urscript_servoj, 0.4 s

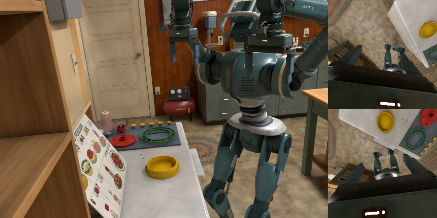R joints 151 8 -123 70 -29 98 -132, 414 -42 461, 0 0 -100, 0 -100 0, 110. L joints -22 142 39 78 135 -103 22, 435 318 444, 0 0 -100, 0 -100 0, 110. Torso joints 421. Base. Camera 1187 716 653, -61 -72 -34, -74 67 -8
servoj([2.6335, 0.1377, -2.1451, 1.2273, -0.4987, 1.7087, -2.3033]) # right
rq_move(0) # right
servoj([-0.3914, 2.4724, 0.6889, 1.3610, 2.3622, -1.7916, 0.3768]) # left
rq_move(0) # left
set_torso([0.421])
set_base([0.000, 0.000, 0.0000])

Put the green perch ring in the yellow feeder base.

servoj([2.6023, 0.2076, -2.1520, 1.2792, -0.5587, 1.6837, -2.2355]) # right
rq_move(99) # right
servoj([-0.3929, 2.4742, 0.6894, 1.3609, 2.3629, -1.7906, 0.3779]) # left
